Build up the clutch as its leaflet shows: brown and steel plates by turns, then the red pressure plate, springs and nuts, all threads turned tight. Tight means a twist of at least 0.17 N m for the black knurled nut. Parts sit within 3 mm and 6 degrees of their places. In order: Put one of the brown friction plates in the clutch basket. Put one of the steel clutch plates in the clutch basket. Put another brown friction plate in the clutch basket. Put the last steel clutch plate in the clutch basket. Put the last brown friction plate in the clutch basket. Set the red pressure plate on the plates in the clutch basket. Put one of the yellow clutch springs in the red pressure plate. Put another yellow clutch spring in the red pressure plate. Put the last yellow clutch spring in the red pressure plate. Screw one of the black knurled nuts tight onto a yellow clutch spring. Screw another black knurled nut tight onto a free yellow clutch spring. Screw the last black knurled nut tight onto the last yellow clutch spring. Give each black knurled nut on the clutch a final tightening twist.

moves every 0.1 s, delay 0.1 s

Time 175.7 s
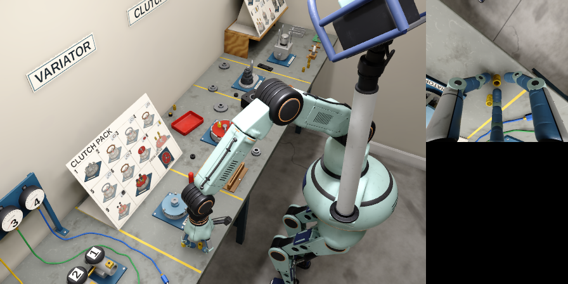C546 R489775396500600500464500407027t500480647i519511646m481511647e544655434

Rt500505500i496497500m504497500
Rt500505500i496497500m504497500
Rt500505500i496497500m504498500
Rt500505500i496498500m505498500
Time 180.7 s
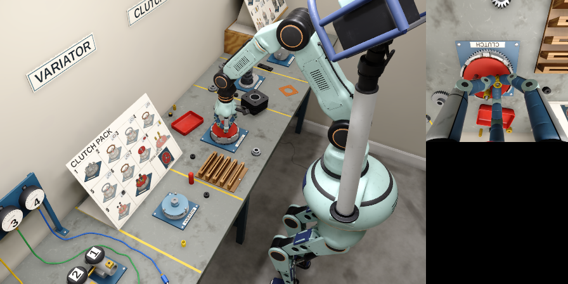C546 R513762525502600500415502447010t500488646i512507646m488507646e563635495

R500506500
R500504500
hold
hold
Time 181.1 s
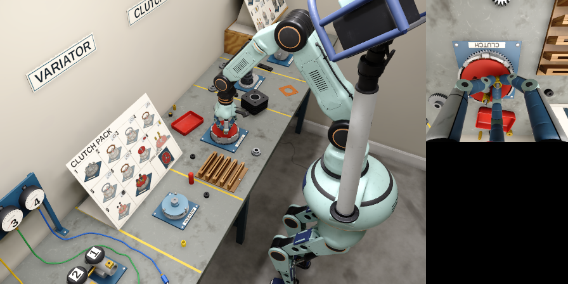C546 R513764525502600500415502447010t500488646i512507646m488507646e562636496

R500500500t500504498i494497497m505496497
R500498500t500500501i499500500m501500500
R500492500t500498500i502501500m498501500
R500484498t500496500i504502500m497502500
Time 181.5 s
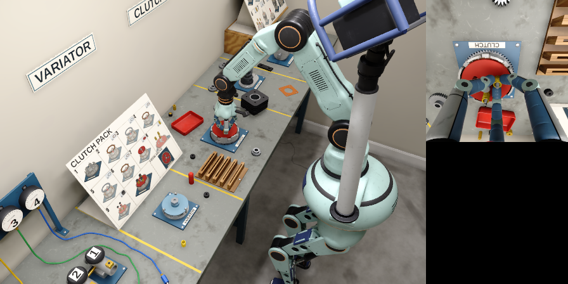C546 R513764525502600500415502447013t500487647i513507646m487507647e562636495

R501476486501498502500t500489499i509505500m491505500
R502472471502496505500t500486500i511507500m489507500
R501471458504494511500t500490500i508505500m492505500
R499471450506493517500
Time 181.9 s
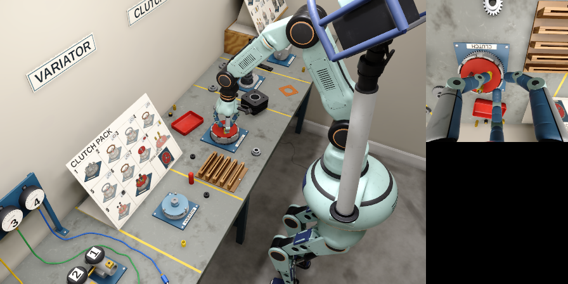C546 R513755519498600501417500445030t500477646i520511646m480511646e568629490

R497472448506492522500
R495472447504491524500
R493473447502490523500
R491475448500490519500
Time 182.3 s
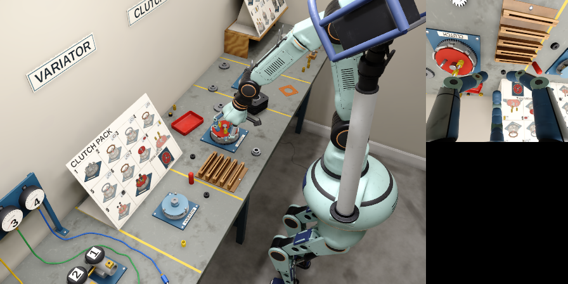C546 R511741494464593508429478433039t500473646i524514646m476514646e588618476

R489477447498490512500
R487478445497489506500
R485480444496488503500
R483481443496488501500
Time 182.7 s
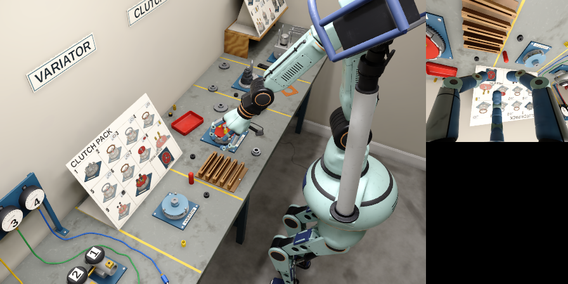C546 R506730472449586499444466424039t500473646i524514646m476514646e599615472

R482484442496487500500
R481487442496487501500
R480490443497488501500
R478494442497488501500
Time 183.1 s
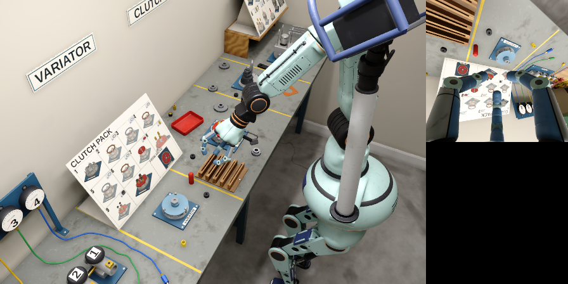C546 R498724447449585486459462417039t500473646i524514646m476514646e598616471

R477500443497488501500
R476505444498488501500
R475512445500488499500
R475520448502488496500
